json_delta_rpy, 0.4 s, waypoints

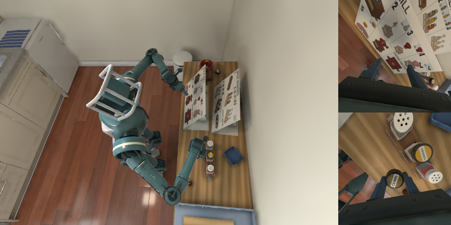R 417 -245 945, 0 -1 -100, 78 -62 0, 45. L 419 160 1103, 42 -7 -90, 41 -87 27, 70. Base. Camera 296 -589 2192, 0 49 -87, 98 -18 -10

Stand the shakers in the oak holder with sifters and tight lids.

{"right": {"position": {"x": 35.1, "y": 24.7, "z": 23.3}, "rotation": {"roll": -0.3, "pitch": 0.3, "yaw": 44.4}, "grip": 0.31}, "left": {"position": {"x": 0.2, "y": -0.1, "z": -0.4}}, "base": {"forward": 0.1, "left": -0.6, "turn_left": 0.0}}
